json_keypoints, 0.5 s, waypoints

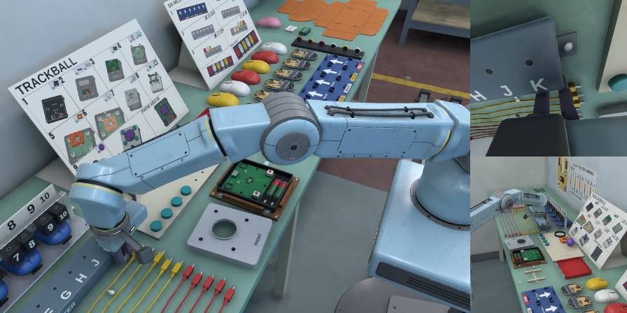R 633 429 15, 0 0 -100, -1 -100 0, 13. Camera 218 754 680, 34 -68 -65, -90 -44 0
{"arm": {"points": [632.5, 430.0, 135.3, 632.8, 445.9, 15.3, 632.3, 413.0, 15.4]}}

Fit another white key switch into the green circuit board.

{"arm": {"points": [624.8, 400.9, 167.1, 627.0, 414.7, 47.1, 622.8, 386.0, 47.2]}}
